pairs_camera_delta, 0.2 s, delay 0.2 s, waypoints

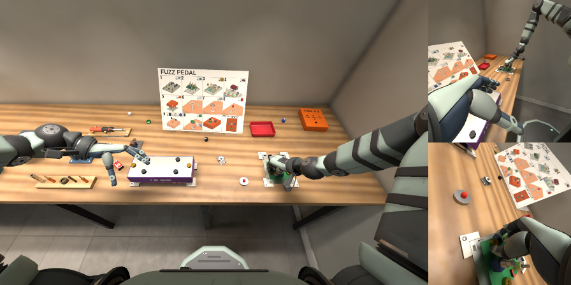R 243 125 683, 0 62 79, -50 -68 54, 2, tips 8 30 104, 17 52 106, 6 37 62, -8 35 55. L -239 84 468, 51 84 17, -74 53 -41, 81, tips 13 10 103, 18 -89 104, 3 -89 105, -11 -90 102. Base. Head 0 52. Camera 644, 0 -62 -78

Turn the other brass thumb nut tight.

R: position x=+0 y=+0 z=-1 grip=-2 thumb thumb_x=+7 thumb_y=+6 thumb_z=-2 index index_x=-3 index_y=-6 index_z=-2 middle middle_x=+0 middle_y=+0 middle_z=+0 ring ring_x=+0 ring_y=+0 ring_z=-1 | L: position x=+0 y=+0 z=+0 rotation rx=+0.0 ry=-0.2 rz=+0.2 | base forward=+0 left=+0 turn_left=+0.0 | head pan=-0.8 tilt=-0.3
